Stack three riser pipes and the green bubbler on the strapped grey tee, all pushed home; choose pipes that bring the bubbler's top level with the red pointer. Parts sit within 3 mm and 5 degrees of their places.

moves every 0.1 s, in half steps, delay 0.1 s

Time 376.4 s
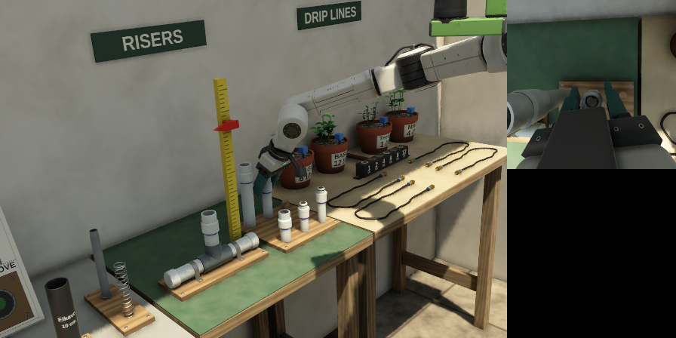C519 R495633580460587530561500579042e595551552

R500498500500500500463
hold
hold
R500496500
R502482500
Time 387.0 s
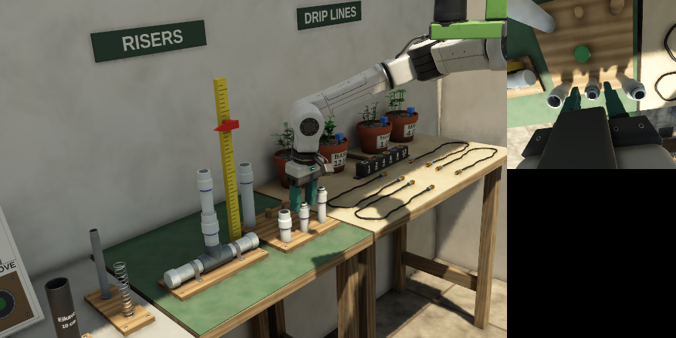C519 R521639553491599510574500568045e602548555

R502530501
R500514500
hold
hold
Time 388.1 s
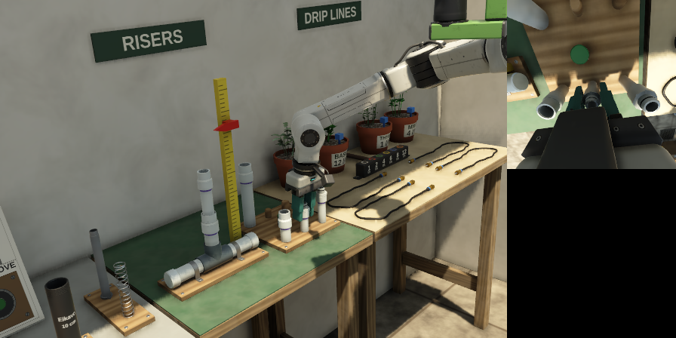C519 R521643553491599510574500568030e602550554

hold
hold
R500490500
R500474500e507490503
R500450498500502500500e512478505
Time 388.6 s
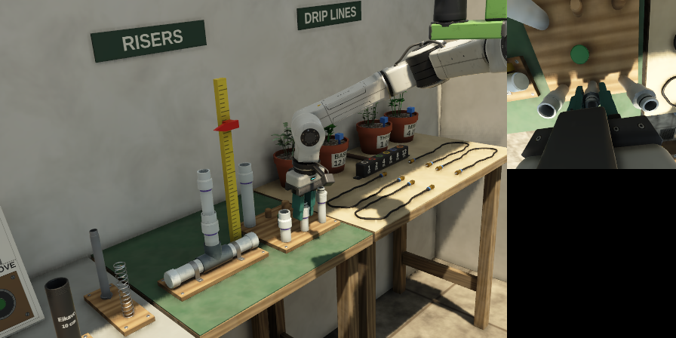C519 R521640553491599510574500568029e602549554

R499430496500504500500
R494414485500512500500
R486404468500522500500
R476408452500530500500
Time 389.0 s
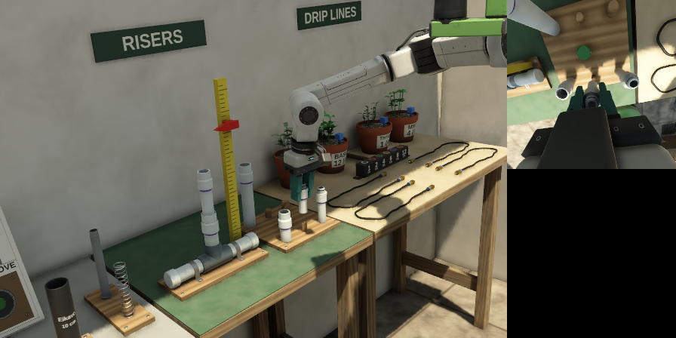C519 R520623550491599511579500561029e603539556

R471420437500534500500
R466434428500538500500
R461440423500538500500
R457446424500538498500
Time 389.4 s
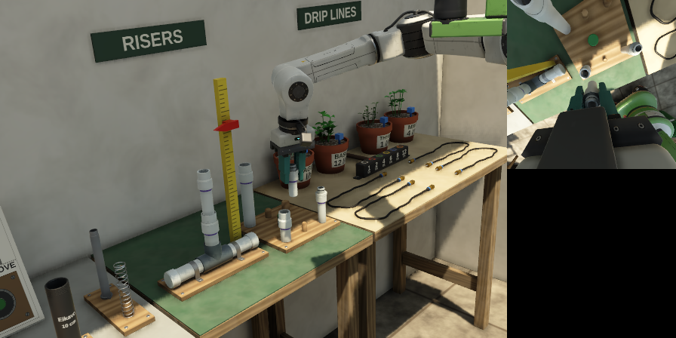C519 R513608535494599513593500538029e592531554

R451446425498540500500
R448446428498540500500
R443444433500538500500
R438446439500538500500
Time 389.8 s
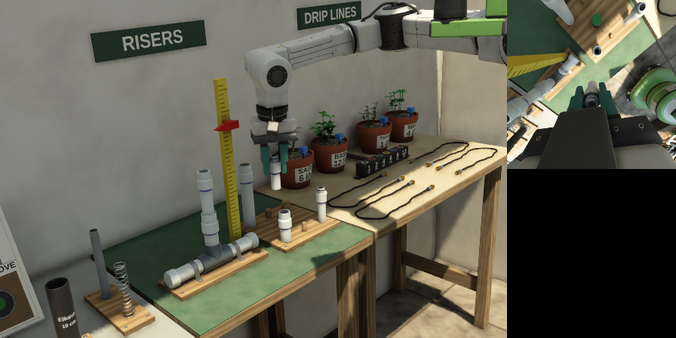C519 R502597520499599513600500510029e576525547

R435444443500538500500
R429442453500538500500
R418438466500536500500
R413438488500528502500
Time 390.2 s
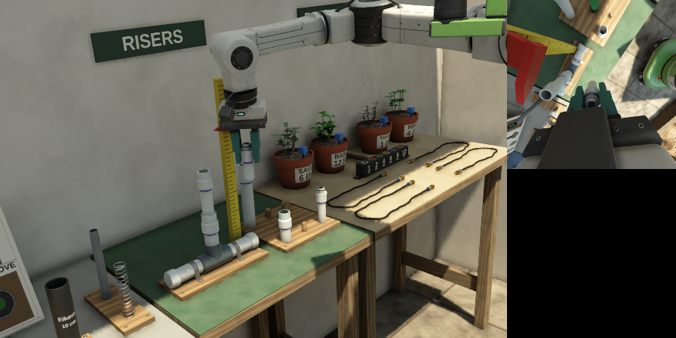C519 R486584510503599513598499482029e560520536

R410440511500518502500
R416458526500510502500
R430486525
R453510519
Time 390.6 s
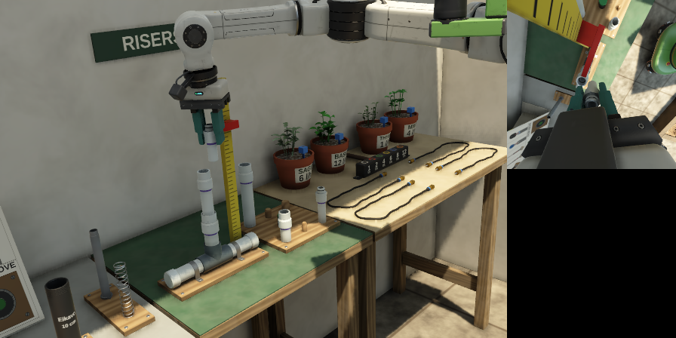C519 R469576513504599512596500473029e548518523

R476522512
R493520506
R499510502
hold
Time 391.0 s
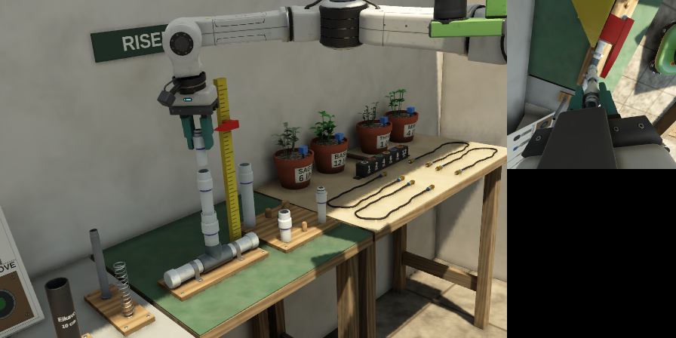C519 R466579515503599513596500473029e545520520

hold
hold
R502500500
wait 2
R500500500
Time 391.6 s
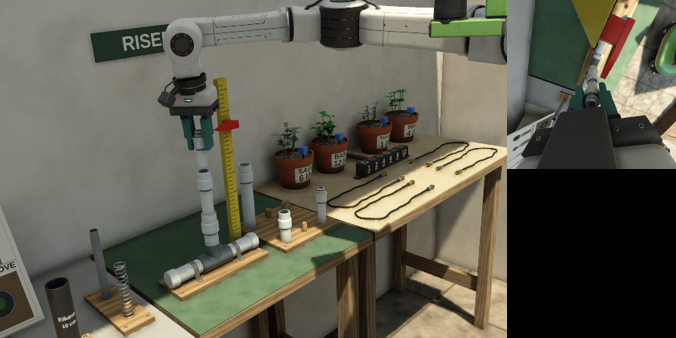C519 R466579515503599513596500473029e546520520

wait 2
R500506500
R500516500
R502520500
R502520500
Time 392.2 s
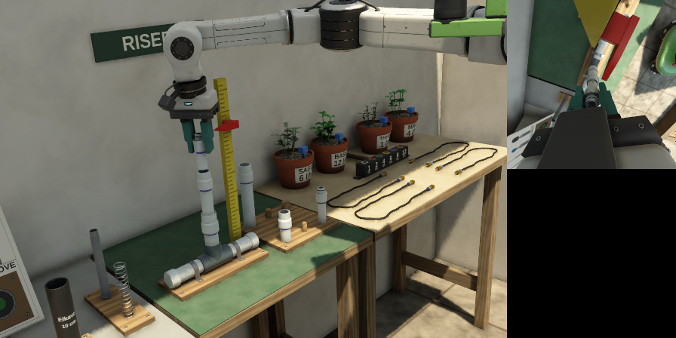C519 R466582515503599513596500473029e545521520

R500520500
R500520500
R500516500
R500512500
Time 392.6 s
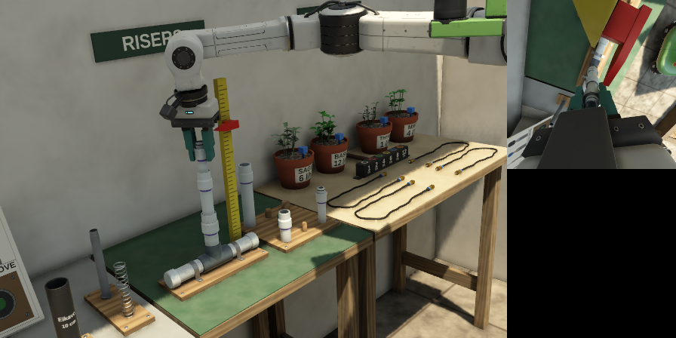C519 R466586515503599513596500473029e545524521

hold
hold
R502518500
R502526500
R500536500
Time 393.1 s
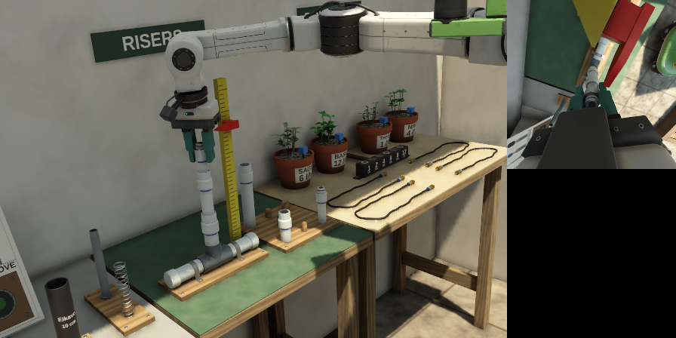C519 R466586515503599513596501473029e545524521

R500542500
R500542502
R502540501
R502526501
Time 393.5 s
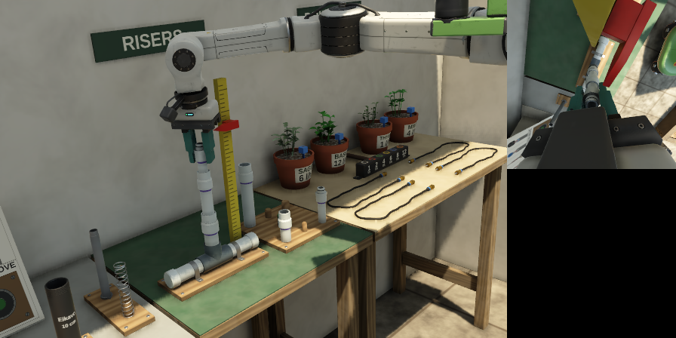C519 R466587515503599513596501473029e545524520

R502510501
R502502501
R502498501
R502496501
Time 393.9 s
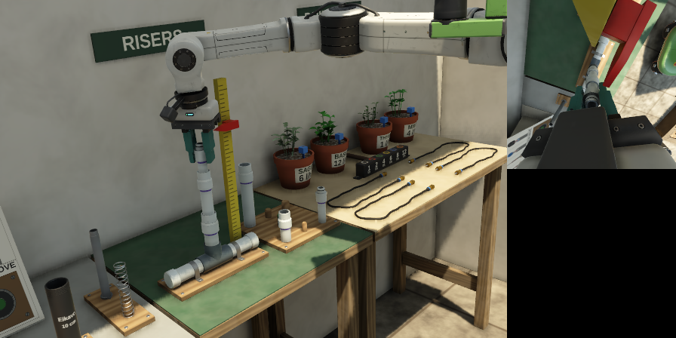C519 R466587515503599513596501473029e546524521

hold
hold
R500496500501500498517
hold
hold
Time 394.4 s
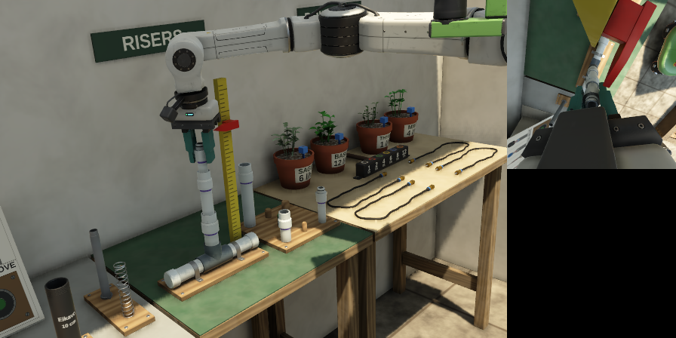C519 R466587515503599513596501473029e545524520

hold
hold
hold
R500492490
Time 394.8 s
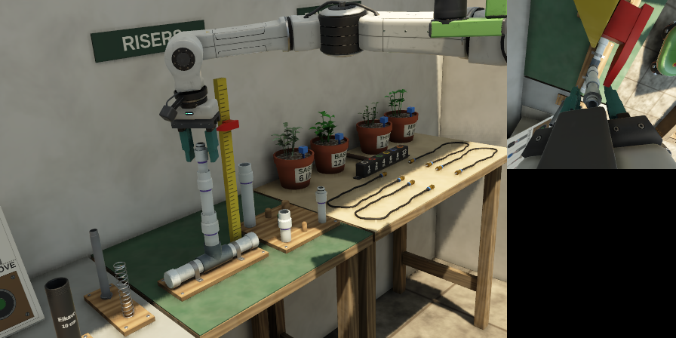C519 R466586515504599513596500473046e545523520

R498480474
R503468454
R520462438
R550476443500498500500e524490531
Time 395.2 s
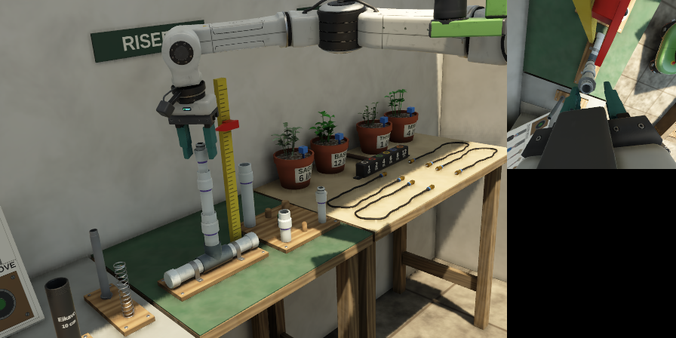C519 R467580506503599513596500473046e545520519

R580506465498496500500e547504561
R596532489498488499500
R600546507496478499500
R591552521495470497500
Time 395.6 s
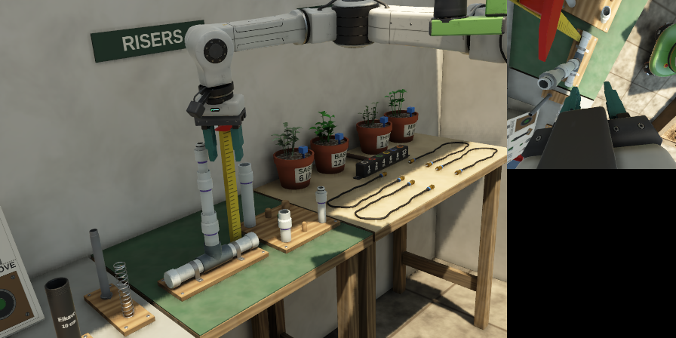C519 R485585502502599513598500482046e557522533

R583554536495464497500
R570554545493462497500
R560554556493462497500
R548554565493464497500
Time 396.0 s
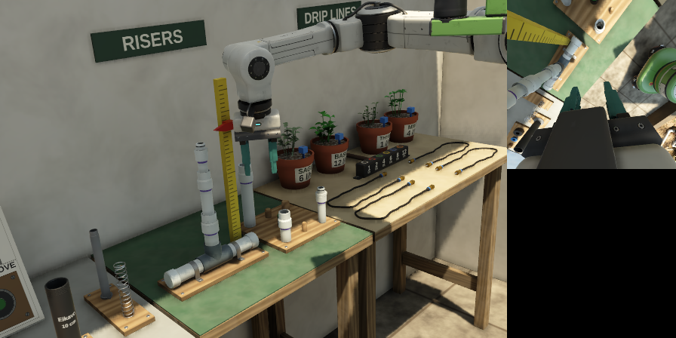C519 R501596511500600509600499509046e572527545

R537554571495464497500
R527552580496462499500
R520550584496462499500
R512546584494462499500
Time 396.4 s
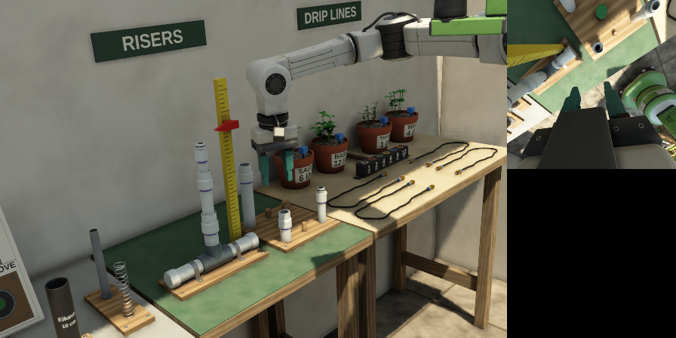C519 R507608528500600505593498536046e584534551

R508546584496462499500
R504550585496464499500
R504554587496464499500
R504562585496470499500
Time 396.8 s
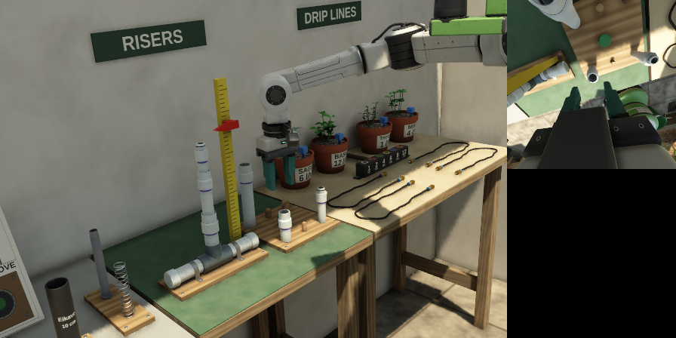C519 R508618546500600501580500559046e588541552

R503568583498480500500
R502574569500488500500
R502574553
R500564533
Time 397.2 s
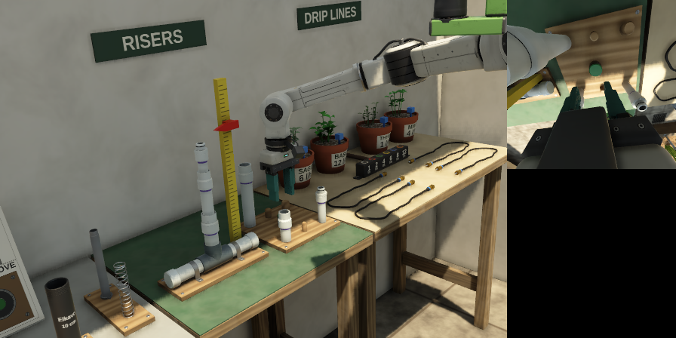C519 R509634561500600499574500567046e586550549

R500548516
R499530506
R498514500
hold
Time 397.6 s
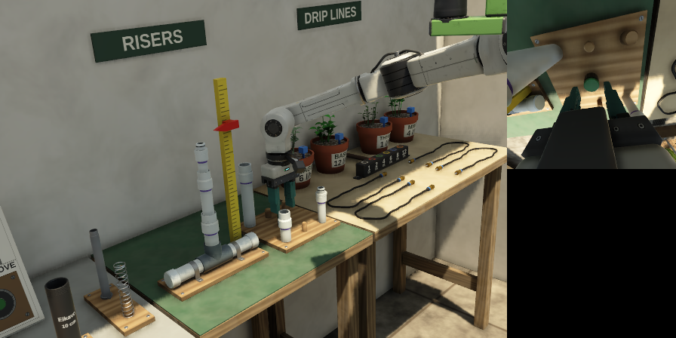C519 R509641563500600500574500567046e584554547

hold
hold
hold
R500514500
R500528502
